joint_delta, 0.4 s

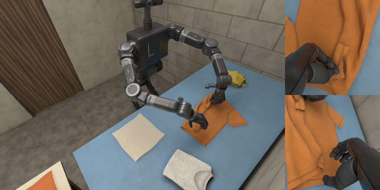R joints 67 28 -66 59 89 -59 -41, 607 -138 876, 0 0 -100, 48 88 0, 47, tips 15 16 124, 21 77 126, 4 78 125, -13 78 122, -27 80 109. L joints 81 17 -98 55 88 -78 9, 526 141 848, -56 32 -76, -66 38 64, 0, tips 11 -50 121, 21 -43 123, 6 -54 128, -12 -47 122, -28 -49 110. Torso joints 323. Base. Camera 901 -694 1712, -61 39 -69, 61 79 -9

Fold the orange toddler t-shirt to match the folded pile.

R491525469587379564747499t500500500i500500500m500500500r500500500l500500500 L503522498541491523526500t508472483i498516491m499516491r500500500l500500500 B500500500
